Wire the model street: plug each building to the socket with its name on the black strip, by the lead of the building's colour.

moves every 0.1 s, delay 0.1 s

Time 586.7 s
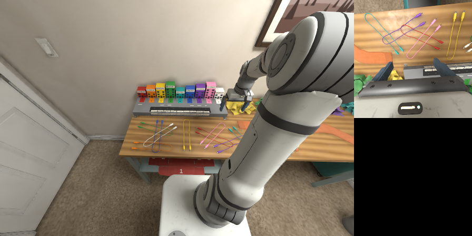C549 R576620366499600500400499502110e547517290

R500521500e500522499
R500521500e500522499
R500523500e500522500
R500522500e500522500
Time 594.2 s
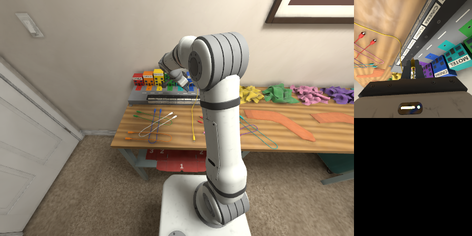C549 R516616410548583528451499587010e518529314

R502519512499501499500
R500513503
hold
hold
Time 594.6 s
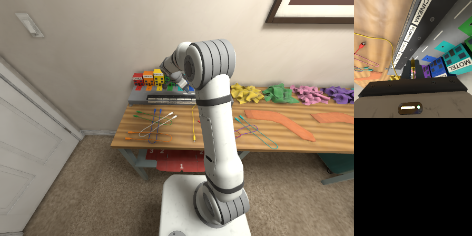C549 R517621413549583527451501587010e517532318

hold
hold
R500500500
hold
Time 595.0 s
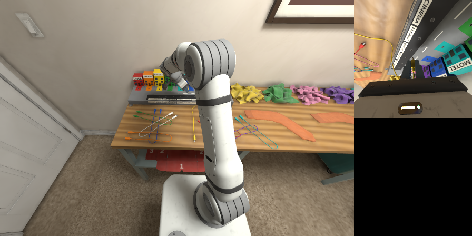C549 R517621413549583527451501587010e517532318

hold
hold
hold
R501506499
